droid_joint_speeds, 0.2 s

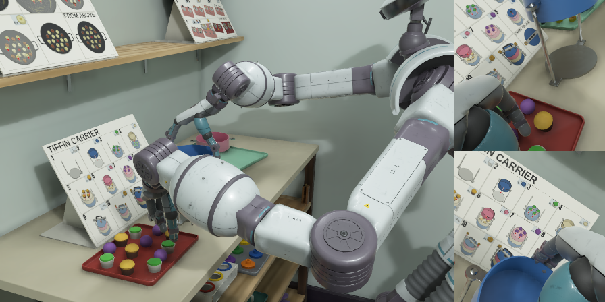R joints 101 22 -75 107 42 -100 85, 723 70 196, 1 3 -100, 99 -17 0, 119, tips 22 -27 145, 30 133 152, 6 130 155. L joints 62 54 -31 97 82 -77 -18, 702 329 67, -18 -6 -98, -69 72 9, 28, tips 21 -24 153, 22 -92 155, 8 -54 93. Torso joints 460. Base. Camera 280 1416 635, 23 -93 -29, -97 -24 1

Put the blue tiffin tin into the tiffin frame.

[-0.04, 0.01, -0.02, 0.01, -0.05, 0.03, 0.02, 0.00, 0.000, 0.000, 0.000, 0.000, 0.000, 0.000, 0.000, 0.000, 0.000, 0.00, 0.00, 0.00, 0.00, 0.00, 0.00, 0.00, 0.76, 0.000, 0.000, 0.000, 0.000, 0.000, 0.000, 0.000, 0.000, 0.000, 0.000, 0.000, 0.000, 0.00]
